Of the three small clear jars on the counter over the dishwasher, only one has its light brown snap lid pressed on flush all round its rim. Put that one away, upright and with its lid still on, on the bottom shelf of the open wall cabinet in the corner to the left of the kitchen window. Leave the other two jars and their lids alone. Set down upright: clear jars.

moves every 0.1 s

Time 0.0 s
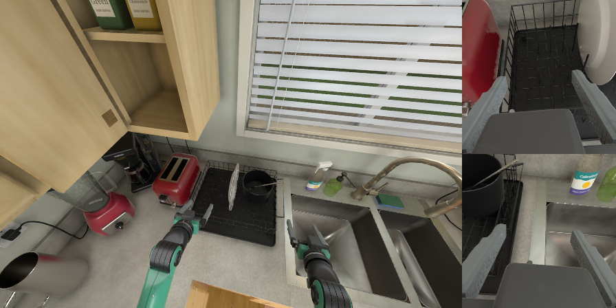C546 R570653308517554583598500480080e548634199 L473654328517554583598500480080e450634219 E512546

hold
E491499
E468497
E435493
E401489
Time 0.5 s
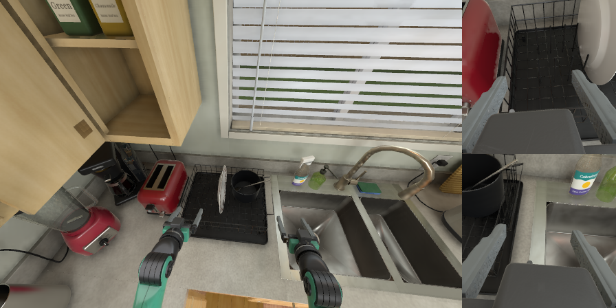C545 R557654318503554584600500496080e553634206 L458654322503554584600500496080e453634211 E503545

E376486
E363485
E364486
E380487
E408490
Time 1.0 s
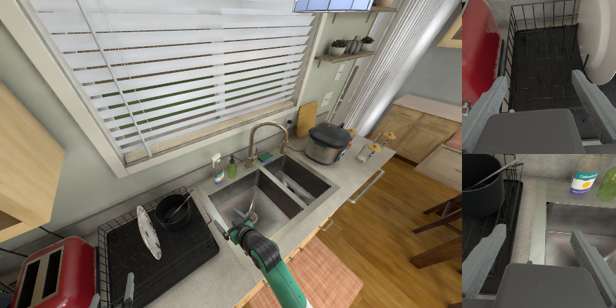C540 R492655332449554567580500560080e559635243 L412655271449554567580500560080e479635183 E463541

E444494
hold
hold
hold
hold
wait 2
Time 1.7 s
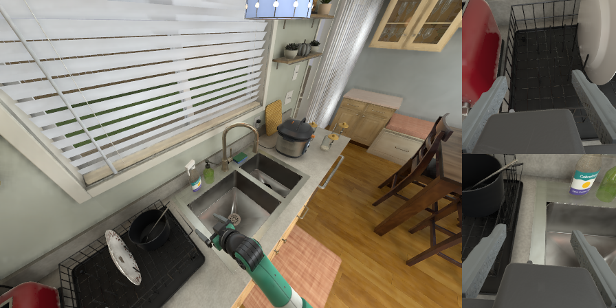C539 R478655329440554559570500571080e557636250 L408655258440554559570500571080e487636180 E455540

B499499499
B492496496
B479489489
B465482481
B456477476
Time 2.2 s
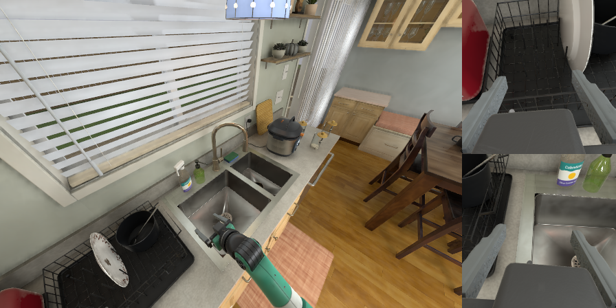C539 R478655329440554559570500571080e554636251 L407655258440554559571500571080e484636180 E455540

B454477475
B459479478
B470484484
B485492492
B498496495
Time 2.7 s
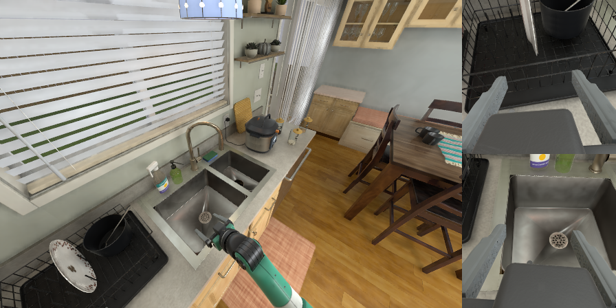C539 R478655329440554559570500571080e557636250 L408655258440554559570500571080e486636180 E455540

B505493489
B508484479
B510474468
B512466458
B513460449
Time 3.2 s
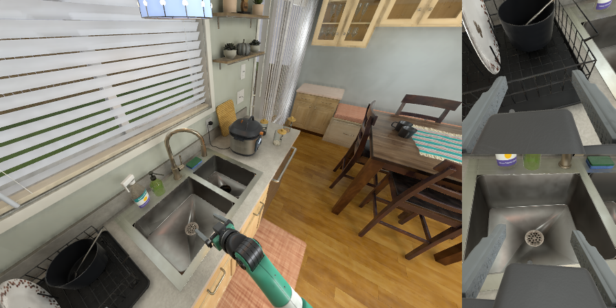C539 R478655329440554559570500571080e555636249 L407655258440554559570500571080e486636176 E455540

B514454442
B516448435
B518443429
B519440425
B519437422
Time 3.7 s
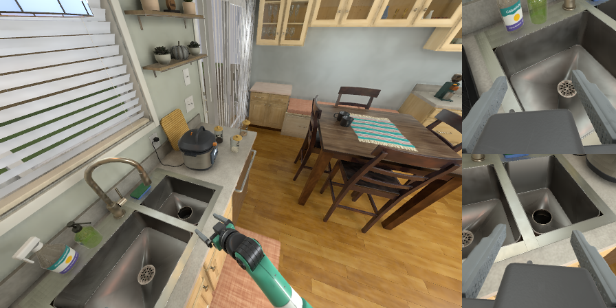C539 R478655329440554559570500571080e554636248 L407655258440554559570500571080e486636175 E455540

B519436420
B520436420
B520437422
B519439424
B518442427
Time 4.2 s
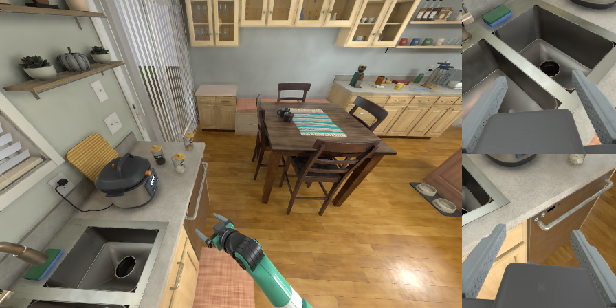C539 R478655329440554559570500571080e554636248 L408655258440554559570500571080e486636175 E455540

B517446433
B515452439
B514458447
B512465455
B510472464
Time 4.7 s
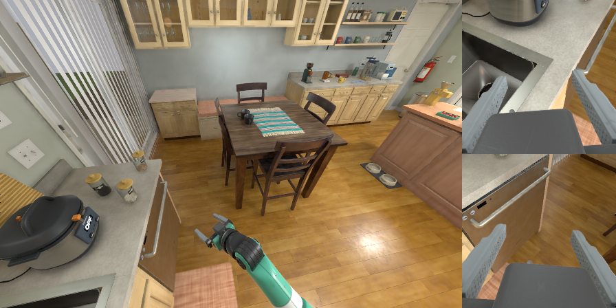C539 R478655329440554559570500571080e555636249 L408655258440554559570500571080e486636177 E455540

B507479474
B505487484
B503496493
B504502494
B509506488
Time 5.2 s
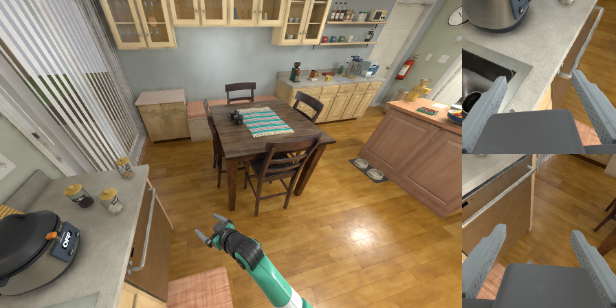C540 R478655329440554559570500571080e557636251 L408655258440554559570500571080e487636179 E455540

B516508478
B524511469
B530514461
B536516453
B541518446
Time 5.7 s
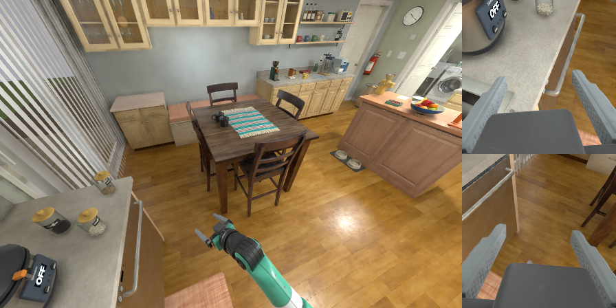C539 R478655329440554559570500571080e558636250 L408655258440554559570500571080e489636178 E455540

B546520440
B551522434
B555523429
B558524424
B560525421
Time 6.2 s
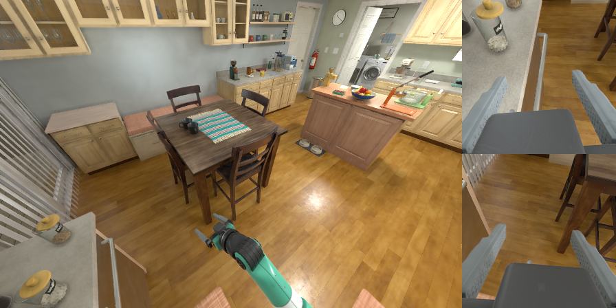C539 R478655329440554559570500571080e559636250 L408655258440554559570500571080e490636177 E455540

B562526419
B563527418
B563527418
B562526419
B561525420
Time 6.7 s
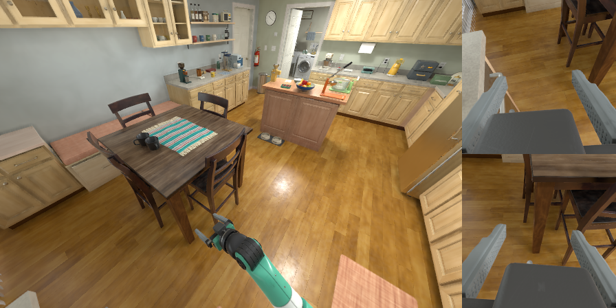C539 R478655329440554559570500571080e559636250 L407655258440554559570500571080e491636177 E455540

B560525423
B557524427
B553523431
B548521436
B544519442
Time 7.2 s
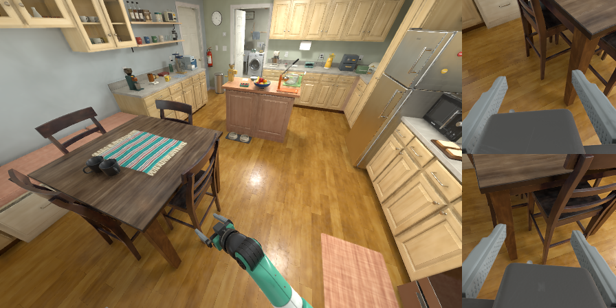C539 R478655329440554559570500571080e558636250 L407655258440554559570500571080e489636178 E455540

B539517449
B533515456
B527513464
B519509473
B509504481
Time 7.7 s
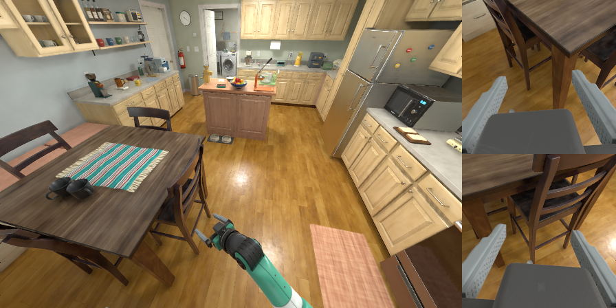C539 R478655329440554559570500571080e557636250 L407655258440554559570500571080e487636179 E455540

B501500490
hold
hold
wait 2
E502500
E512500
